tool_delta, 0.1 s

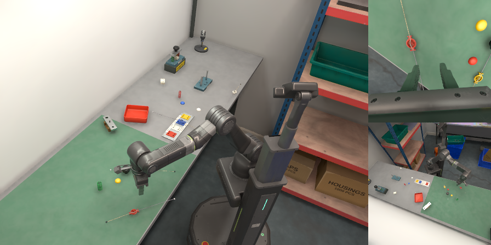R -102 1125 836, 0 100 0, -36 0 93, 40. Base. Camera 1228, 5 66 75, 100 -8 0

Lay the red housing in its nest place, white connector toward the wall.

R529465522500500493500 B500500500
